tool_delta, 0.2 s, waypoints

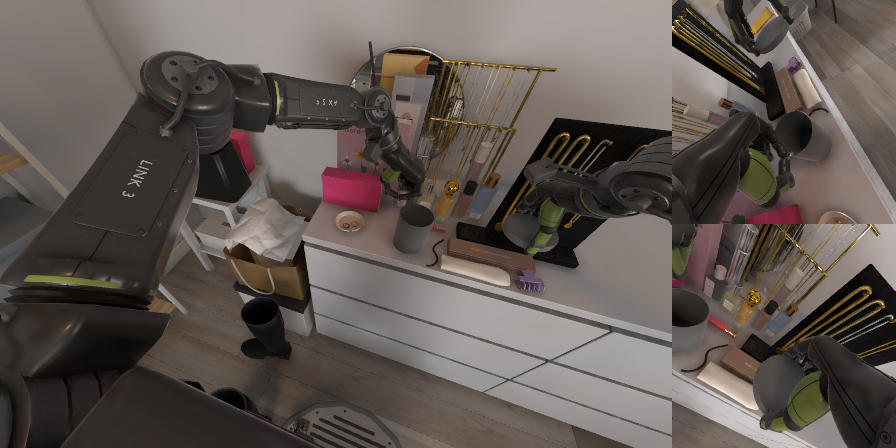R 364 344 316, 0 100 0, 32 0 95, 82, tips 16 -1 125, 21 96 126, 4 97 125, -12 91 122, -27 91 109. L 149 382 453, -7 99 8, -98 -8 18, 0, tips 17 -37 106, 19 -52 107, 7 -44 68, -10 -41 61, -21 -40 55. Camera 518, 0 72 70, 100 0 0

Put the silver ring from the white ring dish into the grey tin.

R500500501500500501486t500544495i499473500m500484500r501494500l499502499 L505468507495503499501t500498500i500501499m500500500r500500500l500500500
